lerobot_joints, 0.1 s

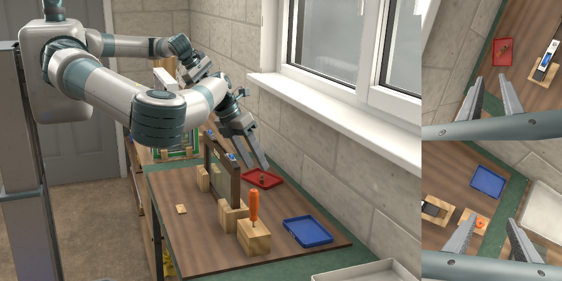R joints 73 70 -81 128 -125 81 42, 564 -393 291, 43 -12 -89, 26 -93 25, 60. L joints 78 37 -78 127 -127 90 25, 610 102 354, 53 -14 -83, -76 -52 -40, 30. Torso joints 834. Base. Camera 122 -1388 782, 27 89 -36, 95 -30 -1
{"right_j1.pos": 73.5, "right_j2.pos": 69.6, "right_j3.pos": -81.3, "right_j4.pos": 128.2, "right_j5.pos": -124.8, "right_j6.pos": 81.1, "right_j7.pos": 42.2, "right_grip.pos": 47, "left_j1.pos": 77.9, "left_j2.pos": 36.5, "left_j3.pos": -77.6, "left_j4.pos": 126.6, "left_j5.pos": -127.1, "left_j6.pos": 89.8, "left_j7.pos": 25.2, "left_grip.pos": 23, "t1.pos": 833.6, "forward.pos": 0.0, "left.pos": 0.0, "turn_left.pos": 0.0}

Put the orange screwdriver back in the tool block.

{"right_j1.pos": 72.7, "right_j2.pos": 70.6, "right_j3.pos": -81.2, "right_j4.pos": 132.2, "right_j5.pos": -131.6, "right_j6.pos": 81.5, "right_j7.pos": 45.6, "right_grip.pos": 47, "left_j1.pos": 77.9, "left_j2.pos": 36.5, "left_j3.pos": -77.6, "left_j4.pos": 126.6, "left_j5.pos": -127.1, "left_j6.pos": 89.7, "left_j7.pos": 25.2, "left_grip.pos": 23, "t1.pos": 833.6, "forward.pos": -0.1, "left.pos": 0.0, "turn_left.pos": 0.0}
